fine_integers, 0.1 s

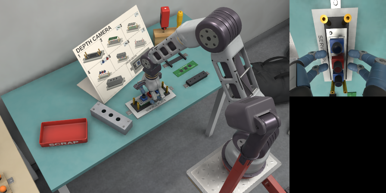R 785 112 32, 1 0 -100, 100 -1 1, 49, tips 18 -32 131, 18 33 131, -18 33 132, -18 -32 131. Camera 92 653 1150, 50 -36 -79, -59 -81 0
78527,11213,3178,22324,22060,112,4893,1842,-3239,13118,1842,3253,13139,-1842,3255,13166,-1842,-3203,13132

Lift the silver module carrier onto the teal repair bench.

78555,11199,2997,22318,22055,135,4810,1842,-3091,13064,1842,3118,13093,-1842,3120,13120,-1842,-3113,13081
